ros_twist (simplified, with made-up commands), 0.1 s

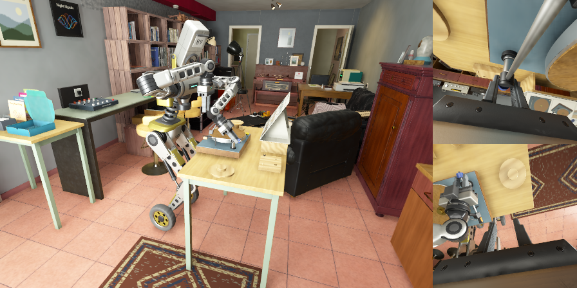R 329 -271 304, -2 1 -100, 8 -100 -1, 36. L 452 -114 101, 71 6 -70, -8 100 0, 24. Base. Camera 837 -1321 581, -36 85 -37, 92 40 2

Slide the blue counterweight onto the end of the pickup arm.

right_twist: {linear: {x: 0.000, y: 0.000, z: 0.000}, angular: {x: 0.00, y: 0.00, z: 0.00}}
right_gripper: {position: 0.036}
left_twist: {linear: {x: -0.025, y: -0.007, z: 0.001}, angular: {x: 0.00, y: 0.00, z: 0.00}}
left_gripper: {position: 0.022}
cmd_vel: {linear: {x: 0.000, y: 0.000}, angular: {z: 0.00}}
